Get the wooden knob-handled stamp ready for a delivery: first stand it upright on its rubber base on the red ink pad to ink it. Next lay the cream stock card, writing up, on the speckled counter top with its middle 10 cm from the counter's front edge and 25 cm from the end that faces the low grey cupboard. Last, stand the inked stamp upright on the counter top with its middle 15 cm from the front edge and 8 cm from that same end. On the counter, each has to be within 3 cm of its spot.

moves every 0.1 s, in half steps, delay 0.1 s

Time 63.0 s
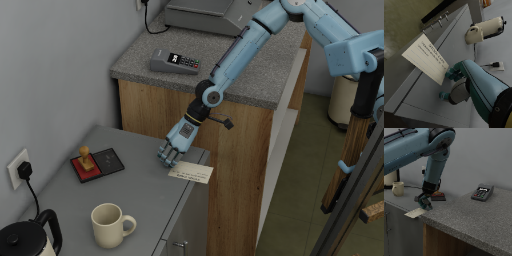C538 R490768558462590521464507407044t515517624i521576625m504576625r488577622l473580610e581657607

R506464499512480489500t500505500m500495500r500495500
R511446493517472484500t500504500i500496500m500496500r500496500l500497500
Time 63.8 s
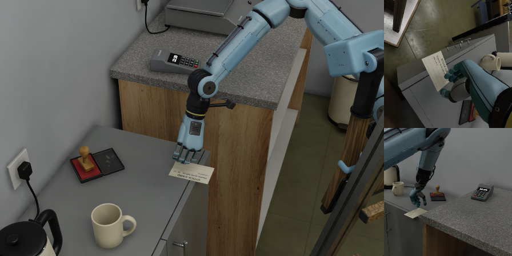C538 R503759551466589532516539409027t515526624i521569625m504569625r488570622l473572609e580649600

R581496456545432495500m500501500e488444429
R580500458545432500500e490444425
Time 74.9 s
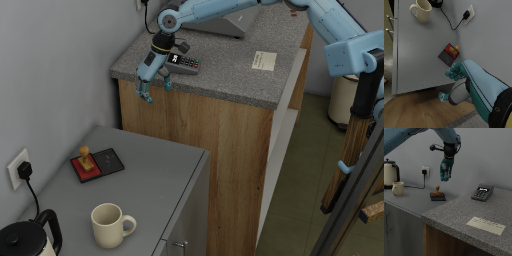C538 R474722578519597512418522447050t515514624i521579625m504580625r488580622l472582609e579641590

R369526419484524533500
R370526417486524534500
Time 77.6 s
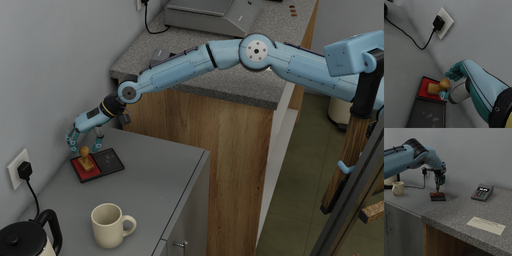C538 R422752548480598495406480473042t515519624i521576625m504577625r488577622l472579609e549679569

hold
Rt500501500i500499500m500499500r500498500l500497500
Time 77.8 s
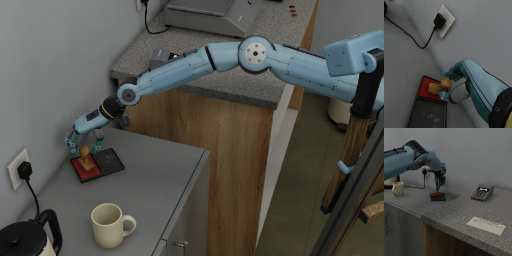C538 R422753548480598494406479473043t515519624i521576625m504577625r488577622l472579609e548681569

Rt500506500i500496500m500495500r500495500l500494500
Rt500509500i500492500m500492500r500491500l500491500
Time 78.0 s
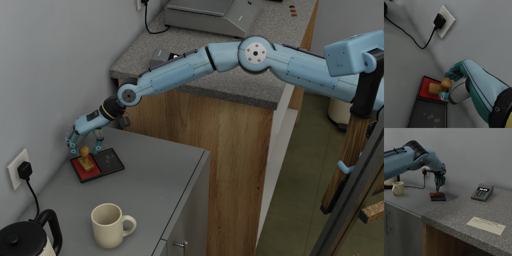C538 R422753548480598494406479473043t515518624i521576625m504576625r488577622l472578609e548681569

Rt500510500i500490500m500490500r500490500l500494500
Rt500501500i499500500m500499500r500495500
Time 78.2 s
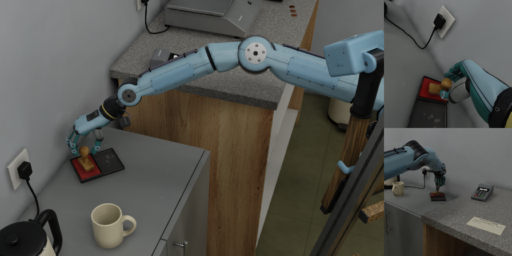C538 R422753548480598494406479473031t515524624i521571625m504570625r488570622l472571609e549681569

Rt501506499i499498500m500499500r500496500l500496500
Rt501510497i500496499m500499499
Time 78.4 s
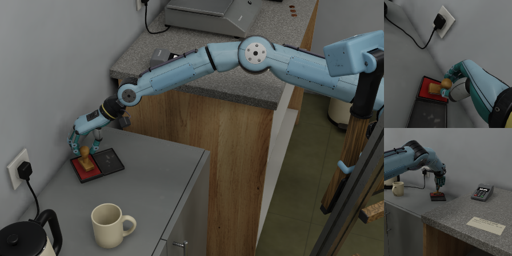C538 R422753548480598494406479473027t515526625i521569625m504568625r488567622l472570609e549681569

Rt501512497i500493499m500496499
R503494499i500493498m500496499r500498500l501498500
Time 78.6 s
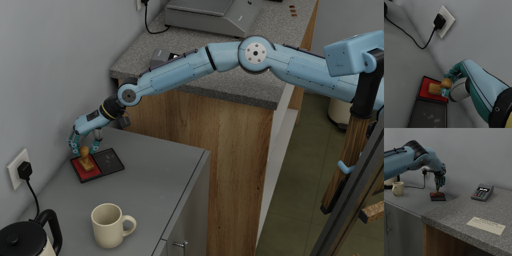C538 R422753548480598494406479473025t515528624i521570625m504569625r488565622l472567609e549681569

R503482499i499492498
R503466499t501510498m500496499
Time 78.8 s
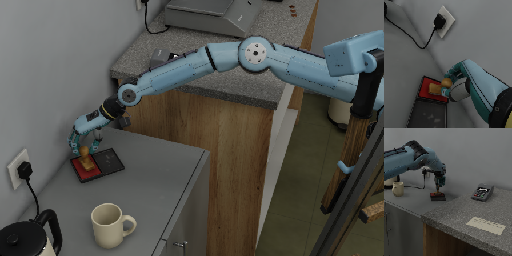C538 R422753548480598494406479473024t515529624i521569625m504568625r488564622l472566609e549681569

R508444498
R512432496t501511497
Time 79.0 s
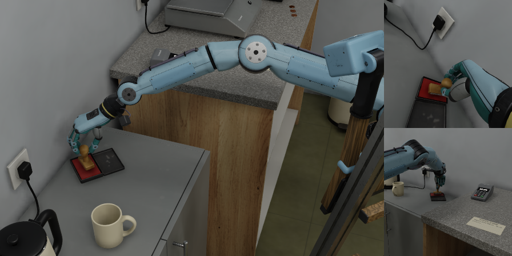C538 R422751548480598494406479473024t515529624i521569625m504568625r488563622l473565609e549679569

R515432495t501512497i500491498m500496499r500499500l500499500
R515448495
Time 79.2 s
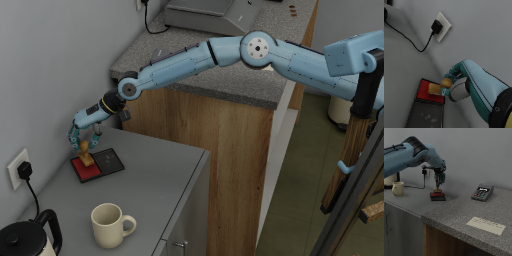C538 R423746548480598494406479473024t515529624i521569625m504568625r488563622l473565609e550676569

R511466497
hold
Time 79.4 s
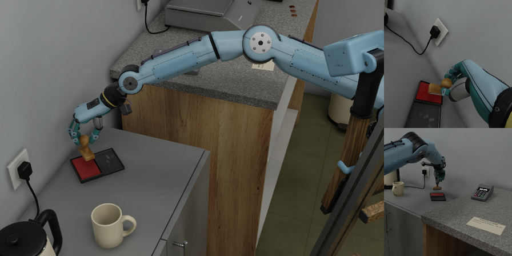C538 R424741547480598494406479473024t515529624i521569625m504567625r488563622l473565609e551671569

hold
hold
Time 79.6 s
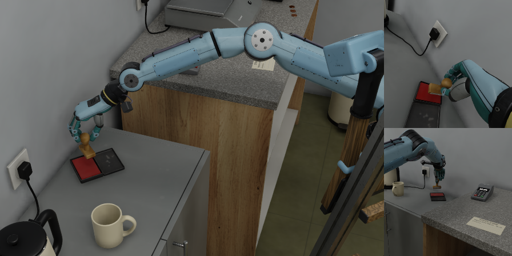C538 R424740547480598494406479473024t515529624i521569625m504567625r488562622l473564609e552670569

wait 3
R502498497
hold
hold
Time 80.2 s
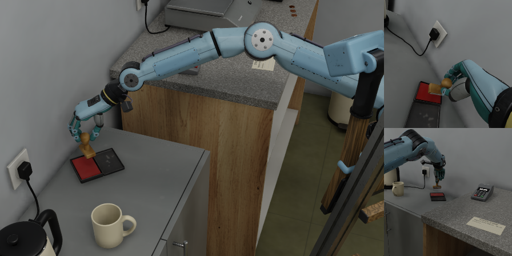C538 R424740547480598494406479473024t515529624i521569625m504567625r488562622l473564609e552670569

hold
R519488507
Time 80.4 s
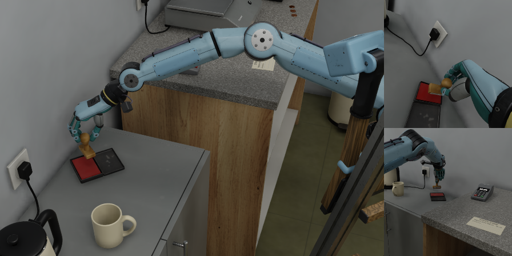C538 R424740547480598494406479473024t515529624i521569625m504567625r488562622l473564609e552670569

R538478519
R568462538
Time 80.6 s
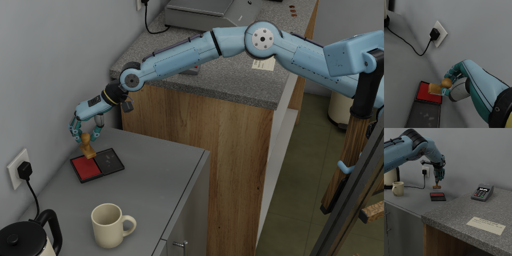C538 R426739548480598494406479473024t515529624i521569625m504567625r488562622l473564609e552669569

R594450549
R616440563
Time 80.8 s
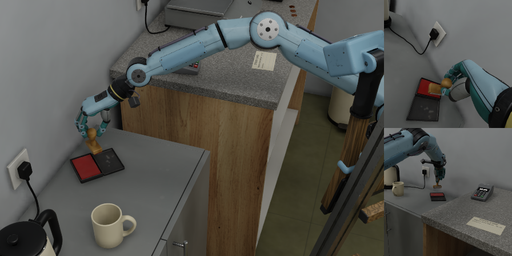C538 R431736551480598494406479473024t515529624i521569625m504567625r488562622l473564609e555664573

R629434568
R634432572
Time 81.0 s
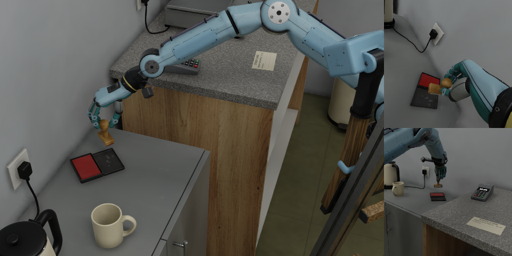C538 R441731556479598494406478473024t515529624i521569625m504567625r488562622l473564609e563654579

R637432571
R637432571
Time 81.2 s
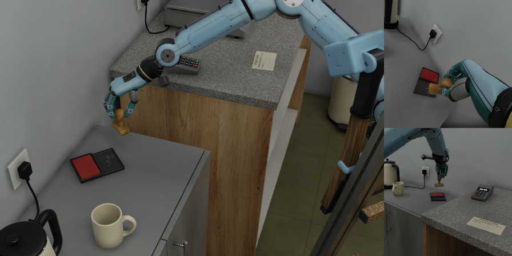C538 R452726562479598494406478473024t515529624i521569625m504567625r488562622l473564609e572645585

R639432572
R638432574
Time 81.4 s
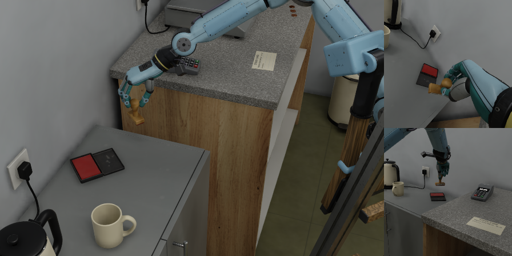C538 R464720568479598494406478473024t515529624i521568625m504567625r488562622l473564609e583638591

R639436576
R638446581
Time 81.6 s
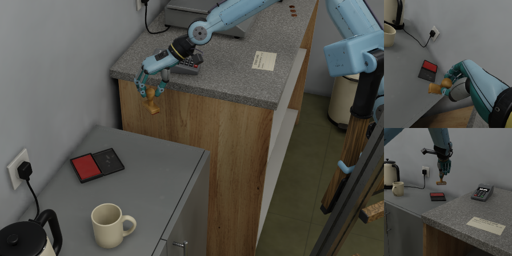C538 R475715575479598494406478473024t515529624i521568625m504567625r488562622l473564609e594632596

R639458584499498497500
R638472588
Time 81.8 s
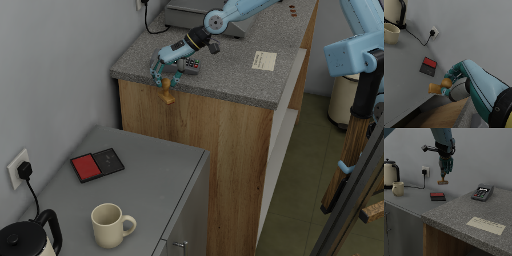C538 R487711582479598495406478473024t515529624i521569625m504567625r488562622l473564609e606628601

R638482593
R638490597
